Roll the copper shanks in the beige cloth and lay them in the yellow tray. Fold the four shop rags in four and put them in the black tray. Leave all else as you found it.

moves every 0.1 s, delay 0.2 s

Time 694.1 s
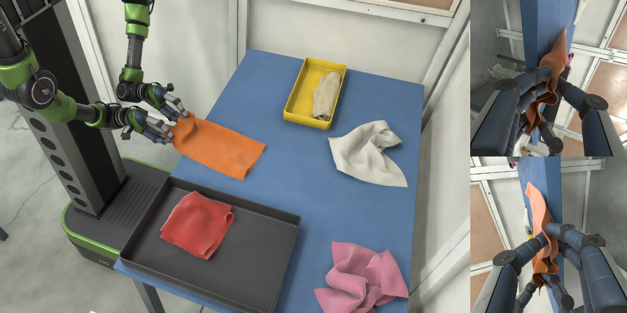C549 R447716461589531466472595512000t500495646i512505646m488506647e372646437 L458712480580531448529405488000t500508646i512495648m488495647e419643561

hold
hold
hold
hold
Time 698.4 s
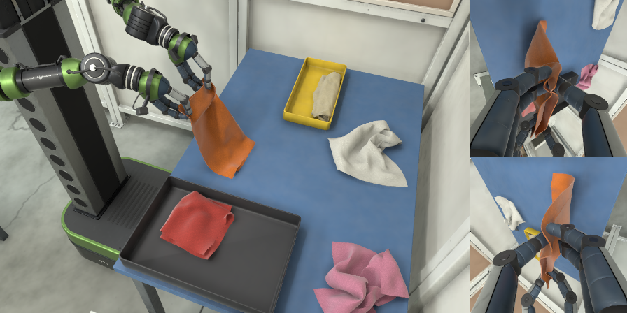C549 R468667437564576505427560532000t500495646i512505646m488506647e333637433 L479664461550581468575441469000t500508646i512496648m488495647e403642563

R518466483505498507500 L518468482503500507500
R519467481504498507500 L519469481503500507500
R520468480503499507500 L520471480503500506500
R520469479503499507500 L520471479503500506500
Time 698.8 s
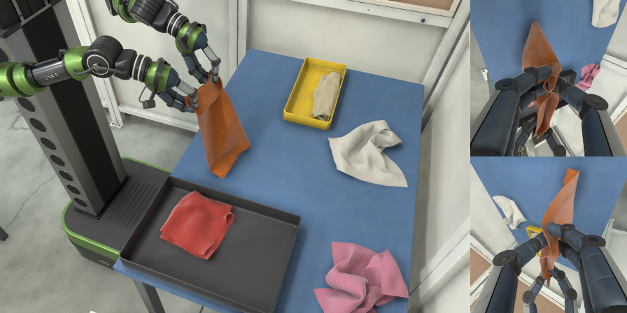C549 R474656431558581511421552534000t500495646i512505646m488506647e343641439 L485654455543586471580449467000t500508646i512496648m488495647e408645550

R521470478503500507500 L520471479503500506500
R521470477503500507500 L520471479503500506500
R521469478503500507500 L520470480502500506500
R520469478503500506500 L519471480502500506500
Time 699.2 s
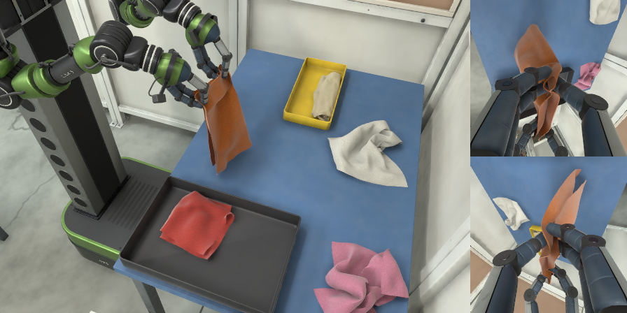C549 R481646424552584515417544535000t500495646i512505646m488506647e360645439 L492645448536589474583456465000t500508646i512496648m488495647e416646535

R520469478503500506500 L519470480502500506500
R520470478503500506500 L520470480503500506500
R519472480502500506500 L518473481503500506500
R515476484502500505500 L515478484502500505500
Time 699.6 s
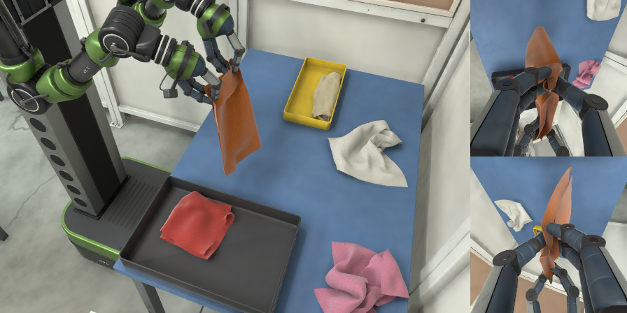C549 R488636417545587518414537536000t500495646i512505646m488506647e378645434 L498636441530592477586463464000t500508646i512496648m488495647e426643520

R510483488 L510484490
R505490494501500502500 L505490495500500502500
hold
hold
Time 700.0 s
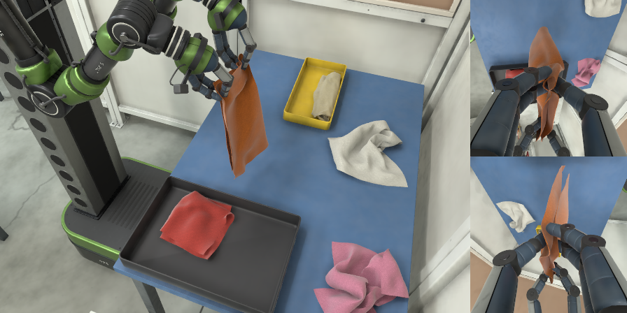C549 R493630411541589520413532537000t500495646i512505646m488506647e393643429 L503629436525594479588468464000t500508646i512496648m488495647e435638509

hold
hold
hold
hold
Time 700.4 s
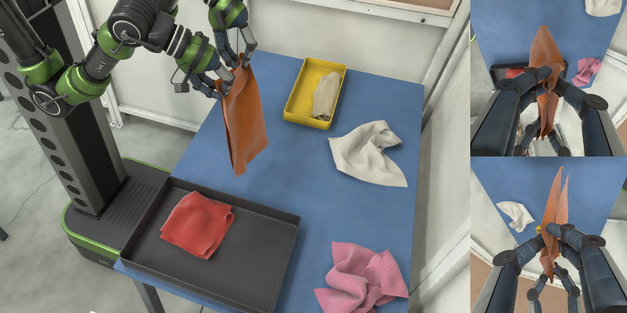C549 R493629411540589520412531537000t500495646i512505646m488506647e395642428 L503628436524595479588469464000t500508646i512496648m488495647e436638507

hold
R498499502 L499499503
hold
hold
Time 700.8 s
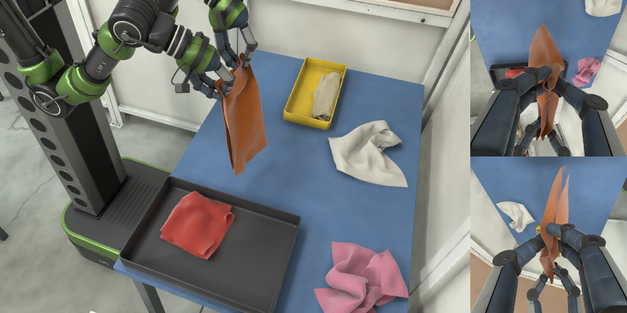C549 R493629411540589520412531537000t500495646i512505646m488506647e395642428 L503629436524595479588469464000t500508646i512496648m488495647e436638507

hold
L499499501
hold
hold
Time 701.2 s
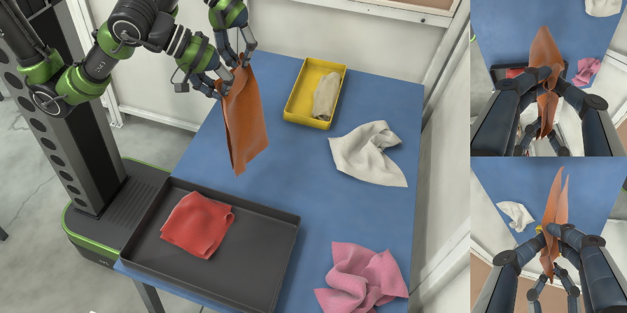C549 R493629411540589520412531537000t500495646i512505646m488506647e395642428 L503628436524595479588469464000t500508646i512496648m488495647e436638508

hold
hold
hold
hold
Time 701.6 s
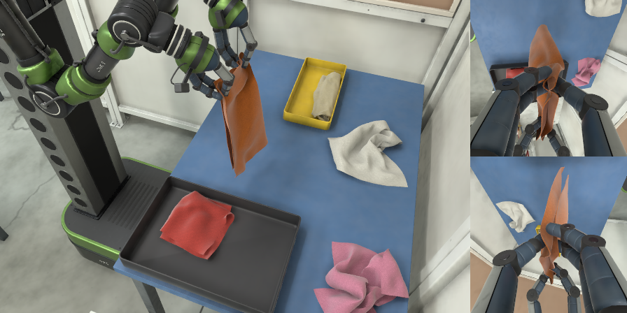C549 R493629411540589520412531537000t500495646i512505646m488506647e395642428 L503628436524595479588469464000t500508646i512496648m488495647e436638507

hold
hold
hold
hold
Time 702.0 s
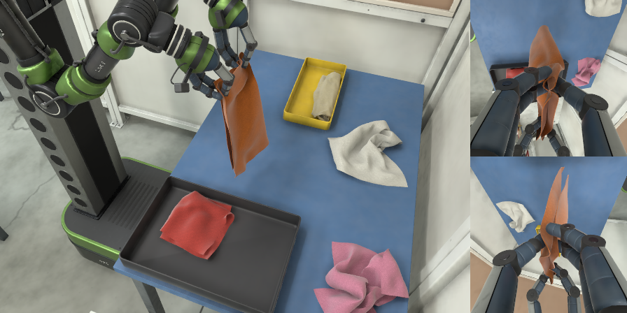C549 R493629411540589520412531537000t500495646i512505646m488506647e395642428 L503628436524595479588469464000t500508646i512496648m488495647e436638507

hold
hold
hold
hold
hold
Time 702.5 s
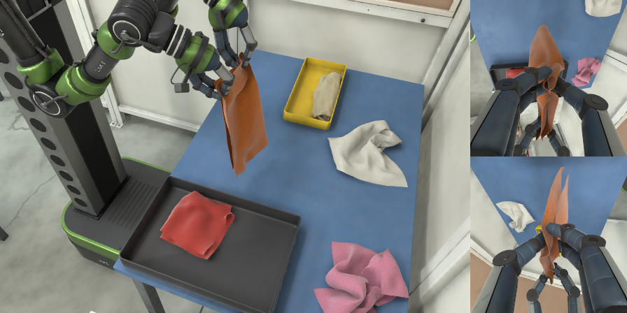C549 R493629411540589520412531537000t500495646i512505646m488506647e395642428 L503628436524595479588469464000t500508646i512496648m488495647e436638507

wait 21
B501495500
B504484500
B507471500
R498500495 B509459500
B511450500
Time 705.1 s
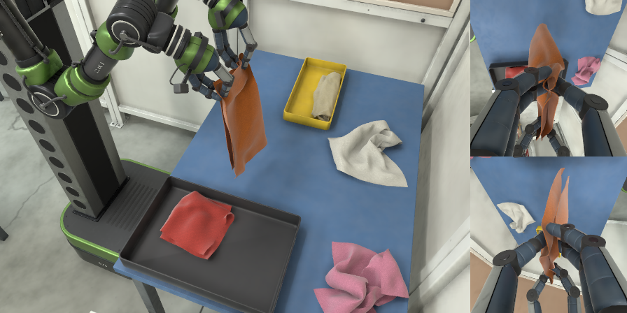C549 R492629409540590520412531537000t500495646i512505646m488506647e394642425 L503628434524594478588469464000t500508646i512496648m488495647e436638505

B513444500
B513442500
B513443500
B512448500
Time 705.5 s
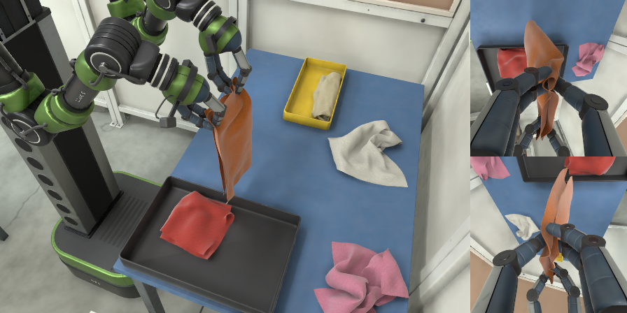C549 R488629384540589520412531537000t500495646i512505646m488506647e391642405 L499628409524595479588469463000t500508646i512496648m488495647e432638484

B510455499
B507464499
B505476500
B503489500
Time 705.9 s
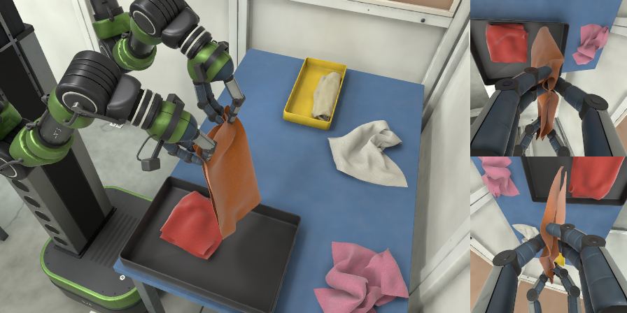C549 R484629363540589520412531537000t500495646i512505646m488506647e387642382 L495628388524595479588469463000t500508646i512496648m488495647e428638462

hold
hold
hold
hold
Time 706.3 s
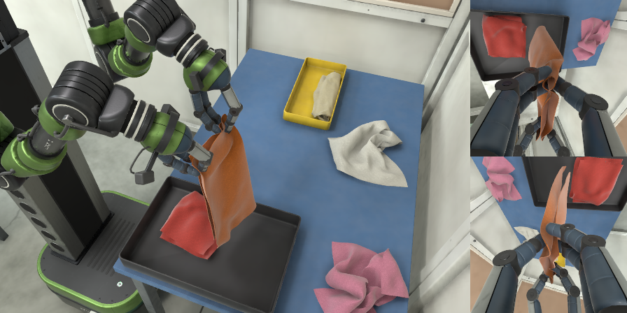C549 R484629359540589520412531537000t500495646i512505646m488506647e386642376 L494628384524595479588469463000t500508646i512496648m488495647e427638455

hold
hold
hold
hold
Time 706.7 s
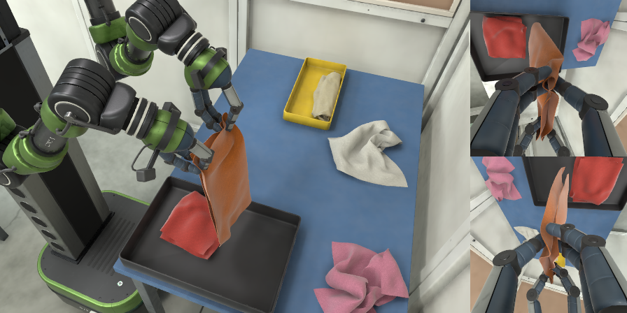C549 R484629359540589520412531537000t500495646i512505646m488506647e386642376 L494628384524595479588469463000t500508646i512496648m488495647e427638455

hold
hold
hold
hold
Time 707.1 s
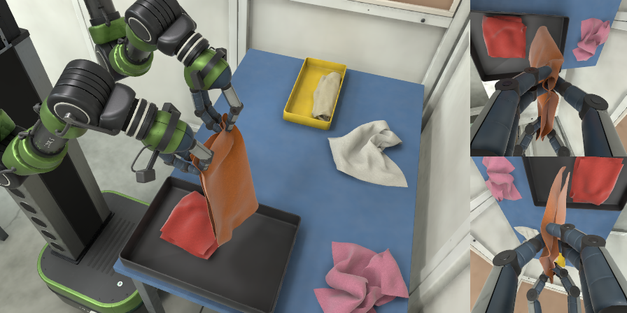C549 R484629359540589520412531537000t500495646i512505646m488506647e386642376 L494628384524595479588469463000t500508646i512496648m488495647e427638455

hold
hold
hold
hold
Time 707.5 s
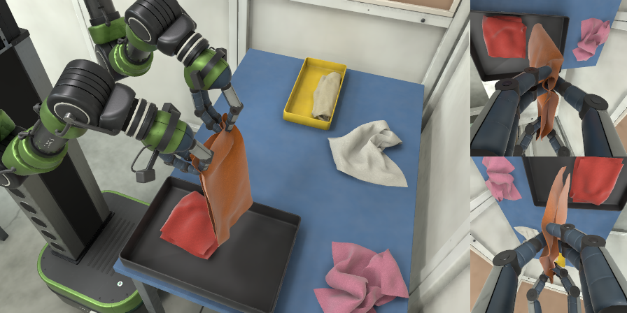C549 R484629359540589520412531537000t500495646i512505646m488506647e386642376 L494628384524595479588469463000t500508646i512496648m488495647e427638455

hold
hold
hold
hold
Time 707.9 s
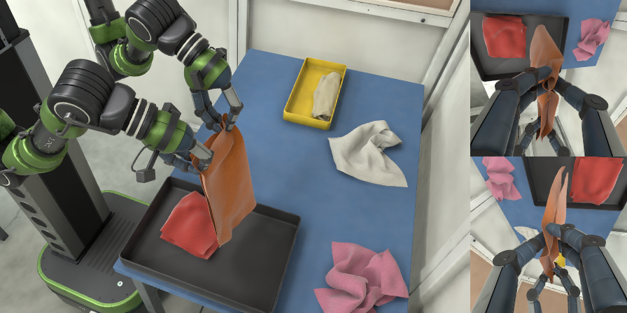C549 R484629359540589520412531537000t500495646i512505646m488506647e386642376 L494628384524595479588469463000t500508646i512496648m488495647e427638455

hold
hold
hold
hold
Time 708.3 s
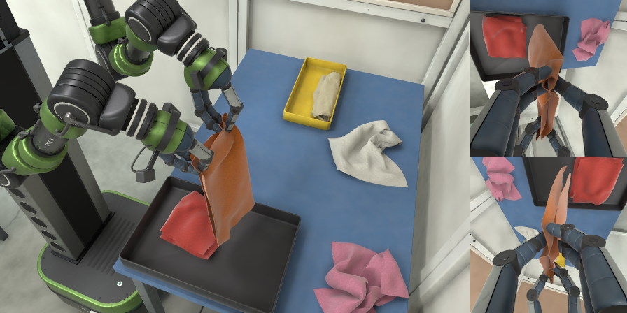C549 R484629359540589520412531537000t500495646i512505646m488506647e386642376 L494628384524595479588469463000t500508646i512496648m488495647e427638455

hold
hold
hold
hold
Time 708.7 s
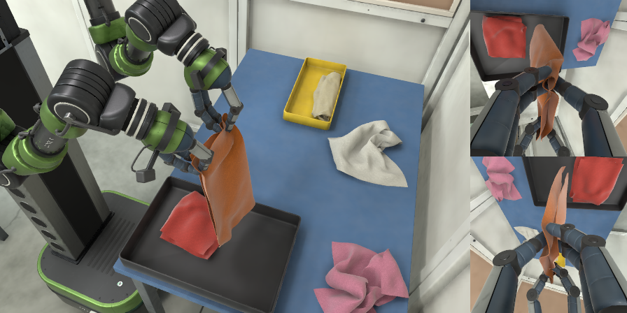C549 R484629359540589520412531537000t500495646i512505646m488506647e386642376 L494628384524595479588469463000t500508646i512496648m488495647e427638455

hold
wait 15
R501499500501500502500 L501499500501500502500
R503499499501501504500 L503500499501500503500
R505499498502502507500 L506500498502500506500
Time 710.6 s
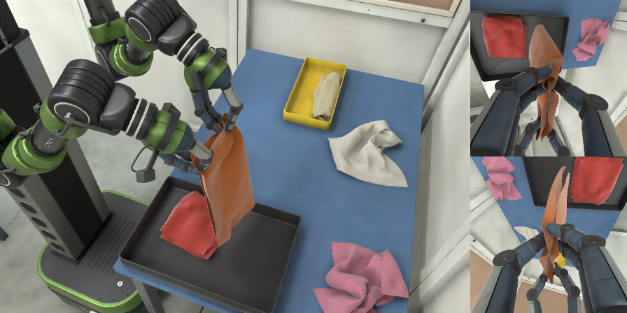C549 R484629359540589520412531537000t500495646i512505646m488506647e386642376 L494628384524595479588469463000t500508646i512496648m488495647e427638455

R508500497503502509500 L508500497503500508500
R509500496504502511500 L509500496504500509500
R510500496504503511500 L509500496504500510500
R509499495504503512500 L509500496504500510500
